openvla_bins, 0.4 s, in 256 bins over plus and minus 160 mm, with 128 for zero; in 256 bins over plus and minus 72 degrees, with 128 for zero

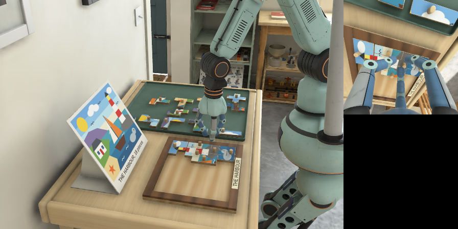R 135 67 1246, 0 87 48, 89 22 -40, 22, tips 0 -19 146, 16 9 147, -17 9 147. Base. Camera 729, -1 -88 -48

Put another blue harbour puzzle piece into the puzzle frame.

61 106 168 128 187 160 40 128 128 128 128 128 128 128 128 128 128 128 128
